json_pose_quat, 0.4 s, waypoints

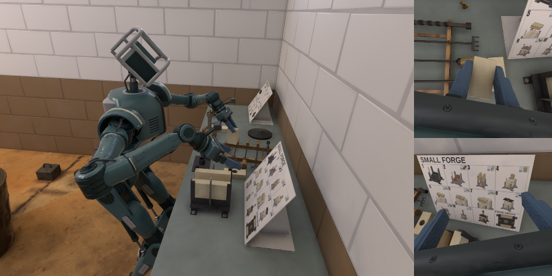R 486 -274 348, 79 30 -54, 36 -93 0, 110. L 488 212 246, 62 -18 -76, -29 -96 0, 31. Base. Camera 478 -1102 826, -9 89 -44, 99 12 2
{"right": {"position": [0.486, -0.274, 0.348], "rotation": [0.087, -0.863, -0.159, -0.472], "gripper": 0.110}, "left": {"position": [0.488, 0.212, 0.246], "rotation": [0.049, 0.929, -0.137, 0.339], "gripper": 0.031}, "base": [0.000, 0.000, 0.000]}

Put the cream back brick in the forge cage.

{"right": {"rotation": [0.086, -0.864, -0.160, -0.469]}, "left": {"position": [0.482, 0.086, 0.271], "rotation": [0.126, 0.875, -0.341, 0.319], "gripper": 0.000}}
